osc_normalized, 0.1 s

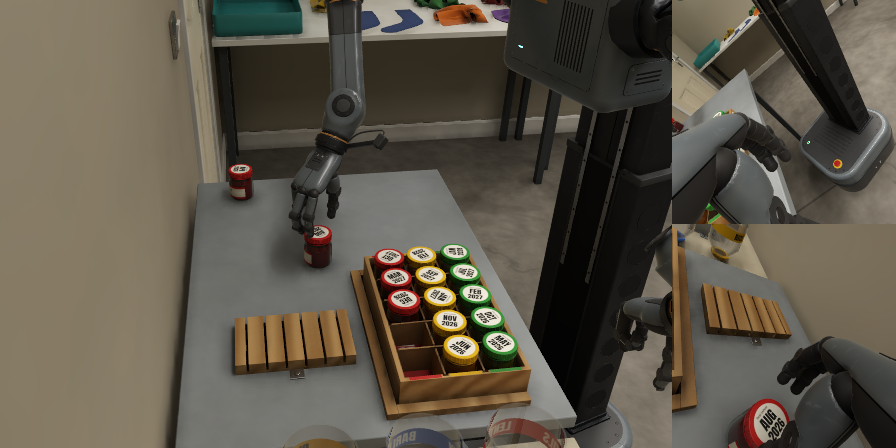R 520 -131 106, 1 1 -100, 89 46 1, 63, tips 16 7 123, 27 86 125, 6 87 125, -13 40 66. L 261 440 128, 0 0 -100, 30 95 0, 60, tips 16 -8 124, 27 -85 125, 6 -85 125, -13 -40 67. Camera 956 889 793, -36 -77 -53, -91 42 0

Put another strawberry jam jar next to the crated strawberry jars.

[0.001, -0.006, 0.000, 0.000, 0.000, 0.000, -0.30, 0.000, 0.000, 0.000, 0.000, 0.000, 0.000, 0.000, 0.000, 0.000, 0.000, 0.000, 0.000, 0.000, 0.000, 0.000, 0.000, 0.000, 0.000, -0.25, 0.000, 0.000, 0.000, 0.000, 0.000, 0.000, 0.000, 0.000, 0.000, 0.000, 0.000, 0.000]
